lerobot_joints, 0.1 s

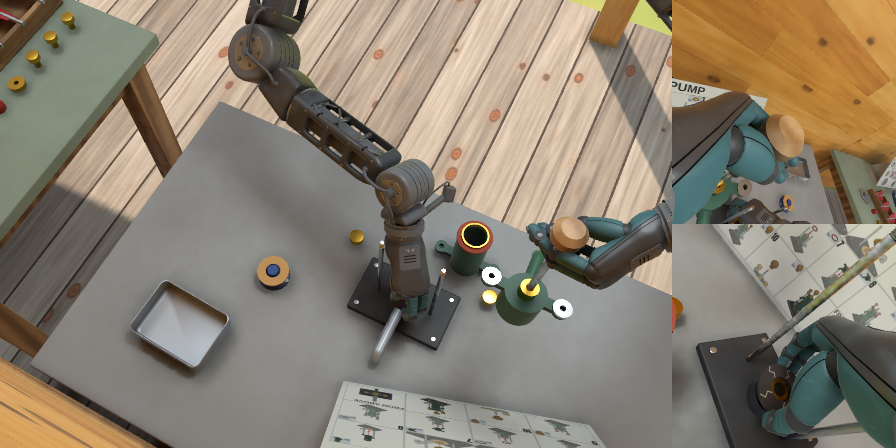R joints 51 9 -72 82 23 -67 39, 564 88 58, 6 -9 -99, 87 49 1, 52, tips 15 13 124, 24 80 126, 6 81 125, -10 41 56. L joints 52 58 -29 93 114 -63 46, 579 232 435, -18 -93 -32, -97 13 19, 0, tips 15 -53 119, 23 -48 123, 5 -36 118, -10 -44 56. Torso joints 332. Base. Camera 984 139 1174, -41 -17 -90, -34 94 -3
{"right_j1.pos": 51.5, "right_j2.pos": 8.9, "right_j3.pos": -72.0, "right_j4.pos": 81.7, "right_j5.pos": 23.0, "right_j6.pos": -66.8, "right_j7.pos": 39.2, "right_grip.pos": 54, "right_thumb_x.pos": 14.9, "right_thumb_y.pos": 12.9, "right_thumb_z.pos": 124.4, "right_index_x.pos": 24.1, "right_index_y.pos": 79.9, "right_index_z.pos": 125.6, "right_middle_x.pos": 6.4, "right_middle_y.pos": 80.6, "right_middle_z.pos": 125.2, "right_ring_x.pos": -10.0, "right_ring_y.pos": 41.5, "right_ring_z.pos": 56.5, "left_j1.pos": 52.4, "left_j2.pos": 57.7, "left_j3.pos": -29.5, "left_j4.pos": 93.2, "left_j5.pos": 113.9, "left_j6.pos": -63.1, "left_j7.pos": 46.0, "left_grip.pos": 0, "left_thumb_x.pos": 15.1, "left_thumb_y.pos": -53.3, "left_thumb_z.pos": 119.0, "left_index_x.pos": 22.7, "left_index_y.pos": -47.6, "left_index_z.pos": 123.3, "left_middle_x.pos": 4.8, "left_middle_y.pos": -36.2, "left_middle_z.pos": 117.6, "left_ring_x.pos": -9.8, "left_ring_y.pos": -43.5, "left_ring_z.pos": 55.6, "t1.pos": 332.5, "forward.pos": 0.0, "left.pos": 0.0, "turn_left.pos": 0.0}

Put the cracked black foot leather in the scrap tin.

{"right_j1.pos": 50.8, "right_j2.pos": 11.4, "right_j3.pos": -71.7, "right_j4.pos": 87.5, "right_j5.pos": 22.7, "right_j6.pos": -69.8, "right_j7.pos": 40.4, "right_grip.pos": 39, "right_thumb_x.pos": 16.0, "right_thumb_y.pos": 24.4, "right_thumb_z.pos": 123.2, "right_index_x.pos": 22.7, "right_index_y.pos": 73.3, "right_index_z.pos": 124.5, "right_middle_x.pos": 6.5, "right_middle_y.pos": 75.0, "right_middle_z.pos": 124.2, "right_ring_x.pos": -9.9, "right_ring_y.pos": 41.5, "right_ring_z.pos": 56.3, "left_j1.pos": 52.7, "left_j2.pos": 57.7, "left_j3.pos": -29.6, "left_j4.pos": 93.2, "left_j5.pos": 113.6, "left_j6.pos": -63.3, "left_j7.pos": 46.0, "left_grip.pos": 0, "left_thumb_x.pos": 30.1, "left_thumb_y.pos": -84.3, "left_thumb_z.pos": 95.0, "left_index_x.pos": 17.0, "left_index_y.pos": -25.0, "left_index_z.pos": 109.4, "left_middle_x.pos": 3.6, "left_middle_y.pos": -29.4, "left_middle_z.pos": 111.7, "left_ring_x.pos": -9.8, "left_ring_y.pos": -43.5, "left_ring_z.pos": 55.5, "t1.pos": 332.7, "forward.pos": 0.0, "left.pos": 0.1, "turn_left.pos": 0.0}
